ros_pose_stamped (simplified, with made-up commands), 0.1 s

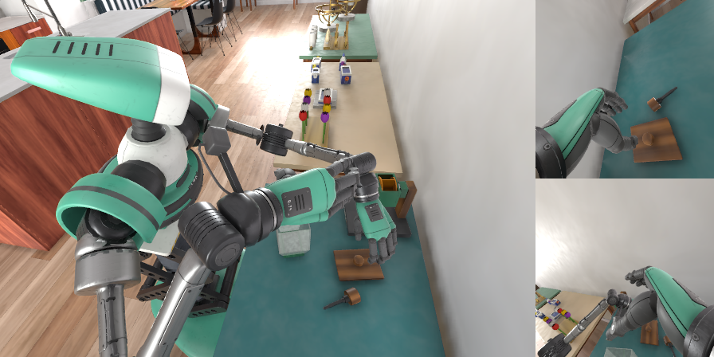R 464 -143 1204, 5 89 -46, 98 4 18, 96, tips 15 -12 123, 21 106 124, 4 106 125, -13 107 122, -28 104 102. L 609 -77 882, 3 -2 -100, -41 91 -3, 56, tips 15 -11 124, 21 -82 125, 4 -83 125, -13 -84 122, -28 -85 109. Base. Camera 466 -488 1512, -17 71 -69, 98 16 -8
right_pose: {position: {x: 0.4642, y: -0.1432, z: 1.2036}, orientation: {x: -0.559, y: -0.647, z: -0.410, w: 0.317}}
right_gripper: {position: 0.0960}
right_thumb: {thumb_x: 0.0149, thumb_y: -0.0120, thumb_z: 0.1231}
right_index: {index_x: 0.0211, index_y: 0.1056, index_z: 0.1242}
right_middle: {middle_x: 0.0039, middle_y: 0.1063, middle_z: 0.1253}
right_ring: {ring_x: -0.0125, ring_y: 0.1067, ring_z: 0.1216}
right_little: {little_x: -0.0281, little_y: 0.1044, little_z: 0.1022}
left_pose: {position: {x: 0.6091, y: -0.0774, z: 0.8820}, orientation: {x: -0.210, y: 0.977, z: -0.015, w: 0.014}}
left_gripper: {position: 0.0564}
left_thumb: {thumb_x: 0.0151, thumb_y: -0.0114, thumb_z: 0.1243}
left_index: {index_x: 0.0210, index_y: -0.0823, index_z: 0.1253}
left_middle: {middle_x: 0.0039, middle_y: -0.0833, middle_z: 0.1253}
left_ring: {ring_x: -0.0127, ring_y: -0.0839, ring_z: 0.1220}
left_little: {little_x: -0.0276, little_y: -0.0853, little_z: 0.1091}
base: {forward: 0.0000, left: 0.0000, turn_left: 0.000}

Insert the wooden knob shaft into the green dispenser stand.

left_pose: {position: {x: 0.5958, y: -0.1226, z: 0.8508}, orientation: {x: -0.239, y: 0.971, z: -0.013, w: -0.025}}
left_gripper: {position: 0.0569}
left_thumb: {thumb_x: 0.0152, thumb_y: -0.0105, thumb_z: 0.1243}
left_index: {index_x: 0.0210, index_y: -0.0819, index_z: 0.1253}
left_middle: {middle_x: 0.0038, middle_y: -0.0830, middle_z: 0.1253}
left_little: {little_x: -0.0276, little_y: -0.0854, little_z: 0.1097}
base: {forward: -0.0001, left: -0.0002, turn_left: 0.000}
